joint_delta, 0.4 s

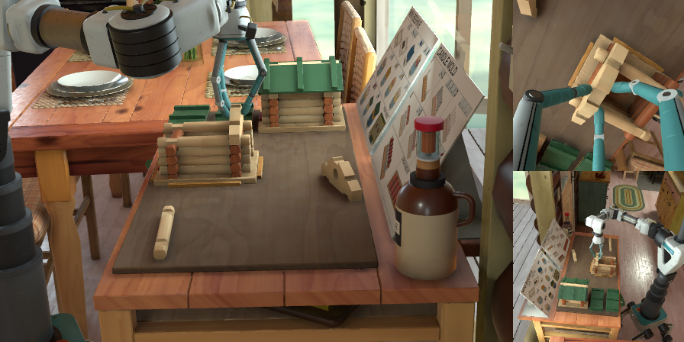R joints 87 66 -72 107 -88 103 65, 461 -294 142, -2 1 -100, -91 42 2, 33, tips 0 -17 202, 21 14 201, -22 14 200. Torso joints 313. Base. Camera -116 -1828 620, 35 87 -35, 92 -39 -4

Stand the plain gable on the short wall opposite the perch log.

R521494512487514528494519t500486498i510504499m490504500 B500500500
